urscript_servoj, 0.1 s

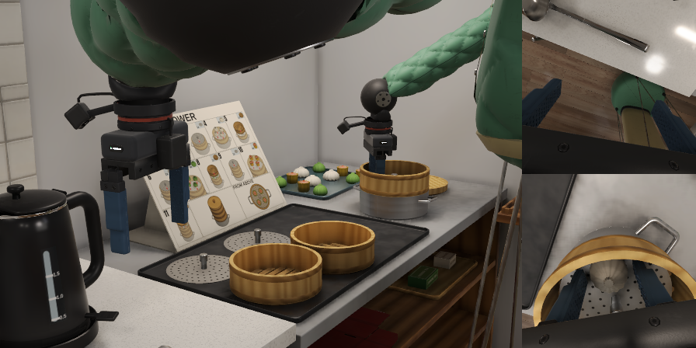R joints 35 85 -71 112 70 -60 1, 516 -582 82, 0 0 -100, 52 -86 1, 56. L joints 40 83 -57 136 74 -82 52, 481 406 265, 0 0 -100, 0 -100 0, 110. Torso joints 945. Base. Camera 2 1055 529, 44 -86 -25, -89 -45 -1
servoj([0.6195, 1.4780, -1.2313, 1.9626, 1.2223, -1.0421, 0.0244]) # right
rq_move(125) # right
servoj([0.6905, 1.4532, -0.9945, 2.3768, 1.2865, -1.4297, 0.9150]) # left
rq_move(0) # left
set_torso([0.945])
set_base([0.000, 0.000, 0.0000])

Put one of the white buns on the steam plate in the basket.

set_base([0.000, 0.000, -0.0002])
